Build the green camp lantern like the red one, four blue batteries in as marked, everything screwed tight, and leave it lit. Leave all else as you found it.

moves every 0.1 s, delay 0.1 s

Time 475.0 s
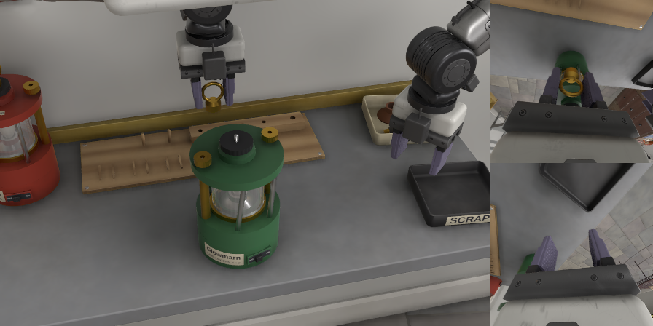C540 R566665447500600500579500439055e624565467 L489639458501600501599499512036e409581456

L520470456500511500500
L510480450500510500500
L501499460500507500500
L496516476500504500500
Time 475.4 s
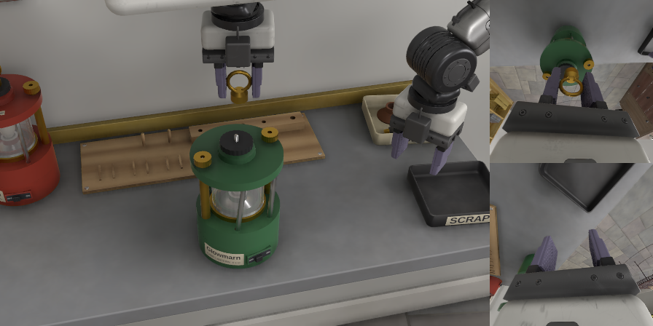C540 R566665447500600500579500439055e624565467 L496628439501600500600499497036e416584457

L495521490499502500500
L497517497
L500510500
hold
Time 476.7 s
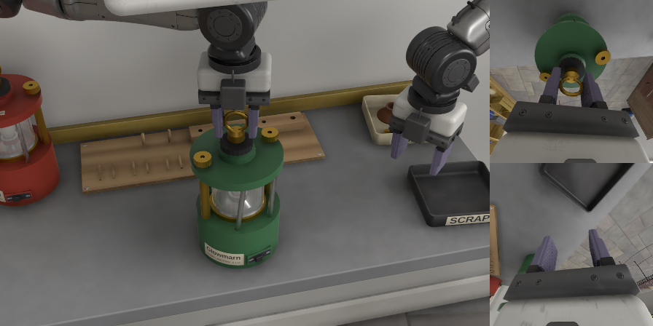C540 R566665447500600500579500439055e624565467 L494639435500600500600499494036e415587453

L500501500500524500500
L500501500500547500500
L500501500500557500500
L500501500500557499500
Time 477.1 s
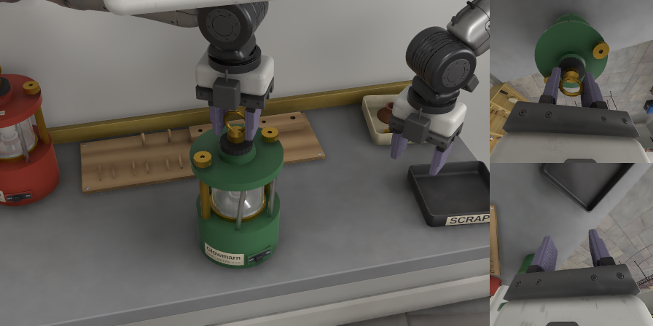C540 R566665447500600500579500439055e624565467 L494639435500600499588500453036e419579463

L500501500500558499500
L500501500500558500500
L500501500500558500500
L500501500500554500500e527469521
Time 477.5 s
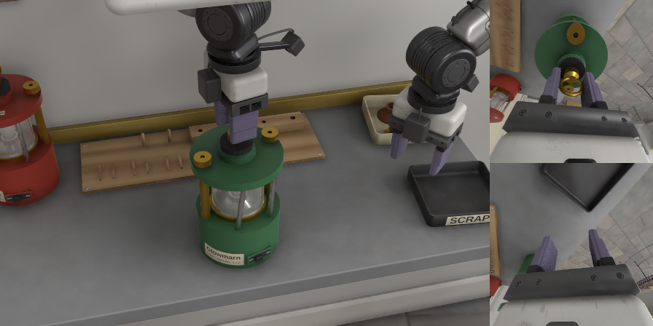C540 R566665447500600500579500439055e624565467 L494639435500600499523500403036e429564475

L500501500500535500500
hold
hold
hold
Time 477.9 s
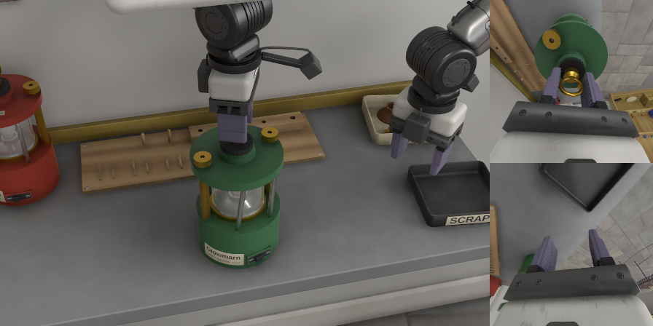C540 R566665447500600500579500439055e624565467 L494639435500600500482500402036e434559478

L500500500
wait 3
L500500500500500500510
L500500500500500500508
hold
hold
L500500500500492500500
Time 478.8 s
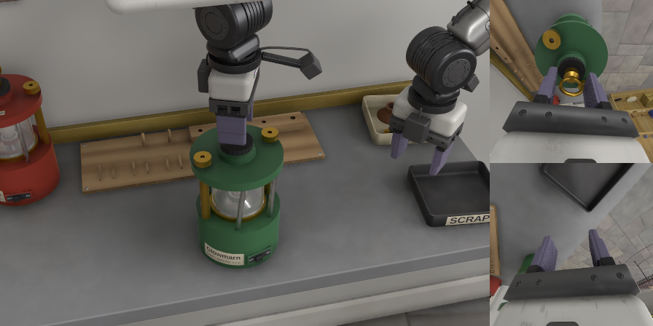C540 R566665447500600500579500439055e624565467 L494639435500600500482500402044e434559478

L500501500500470500504
L500501500500451500500
L500501499500444500500
L500500500500443500500e474535471
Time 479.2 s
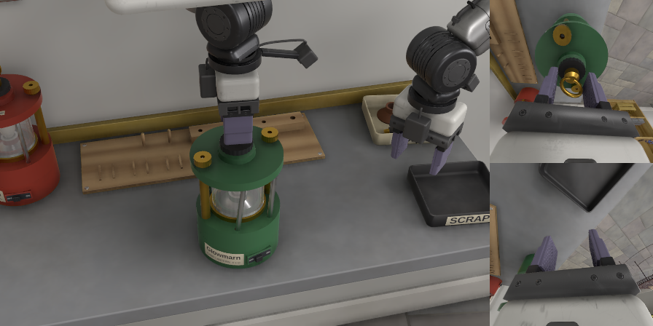C540 R566665447500600500579500439055e624565467 L494640435500600499531499405044e425569472

L500500500500443500500
L500501500500443500500
L500500500500443500500
L500500500500443500500
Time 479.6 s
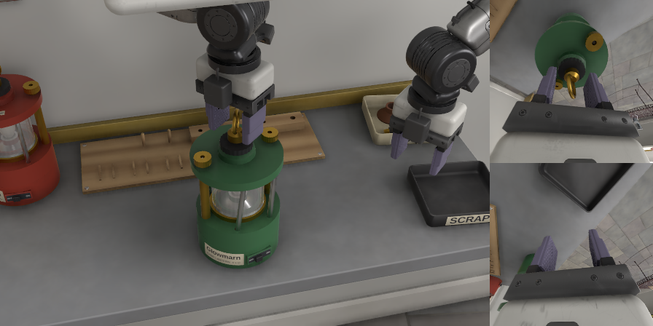C540 R566665447500600500579500439055e624565467 L494640435500600499592499460048e416583458

L500500500501443500500
L500501500501443500500
L500501500500443500500
L500500500500443500500
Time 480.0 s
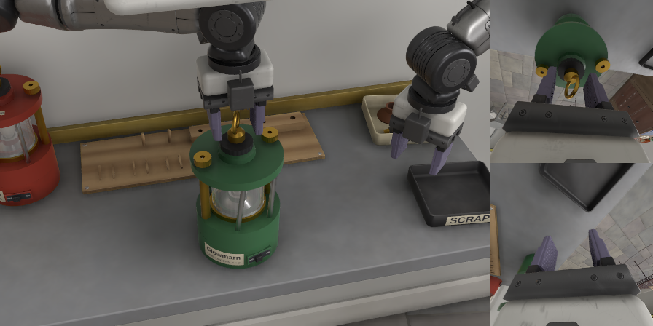C540 R566665447500600500579500439055e624565467 L494640435501600500591499542048e412594443

L500500500500443500500
L500500500500443500500
L500500500500444500500
L500500500500443500500
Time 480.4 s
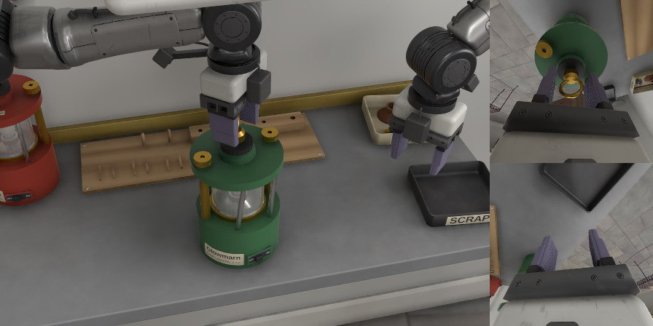C540 R566665447500600500579500439055e624565467 L494640435500600500530500596048e413603426

L500500500500443500500
L500501500500443500500
L501500500500443500500
L501500499500444501500
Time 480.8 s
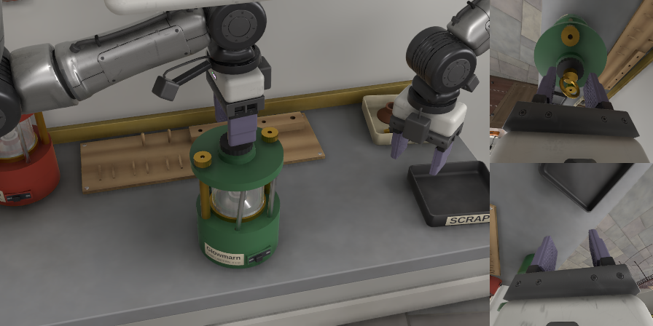C540 R566665447500600500579500439055e624565467 L494640435500600500449500586048e418610408

L501500500501443501500
L500500500501443500500
L500500500500443500500
L500500500500444500500
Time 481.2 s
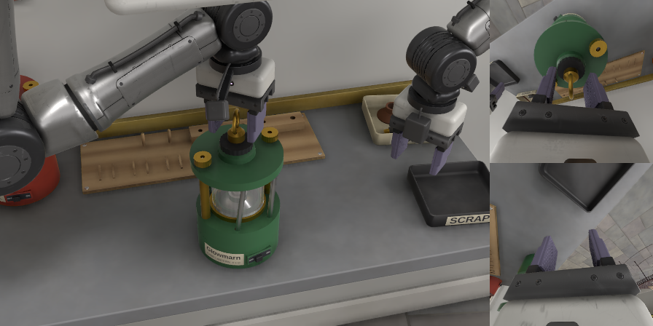C540 R566665447500600500579500439055e624565467 L494640435500600500402500519048e429613389

L500500500500444500500
L500500500501443500500
L500500500501443501500e538494465
L501500500500443500500
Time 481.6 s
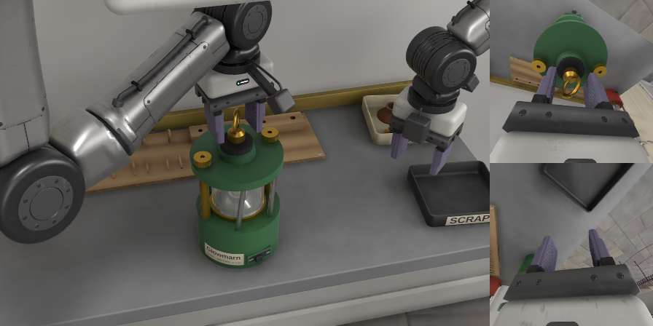C540 R566665447500600500579500439055e624565467 L494640435500600500421500439048e445612373

R500500500 L501500501500443500500
L501501500501452500496e537488476
L500503500501474501500
L499503501501492500486
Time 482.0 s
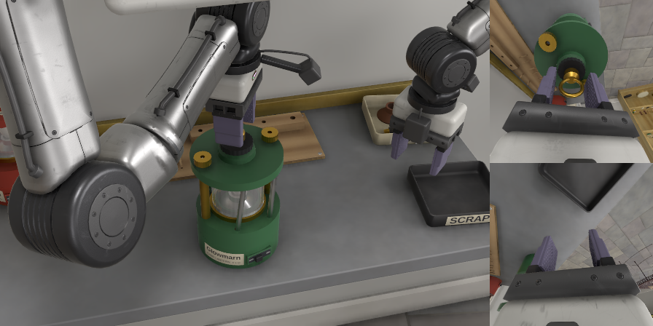C540 R566665447500600500579500439055e624565467 L494640435500600499482499402048e459608363

L500502501500500500500
hold
L501500500500501500496
hold
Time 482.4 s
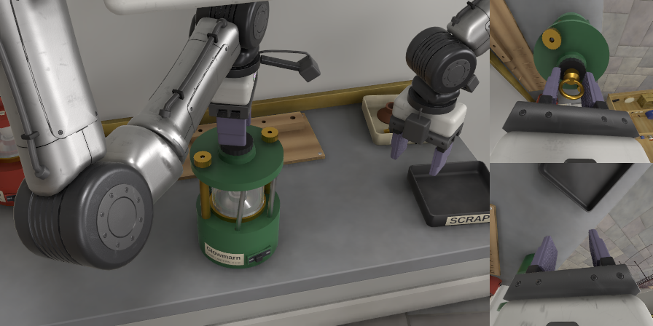C540 R566665447500600500579500439055e624565467 L494641435500600500485500401036e459608362

hold
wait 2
L501500501500523500500
L501500501500547500500
L500501501500557500500e454513533
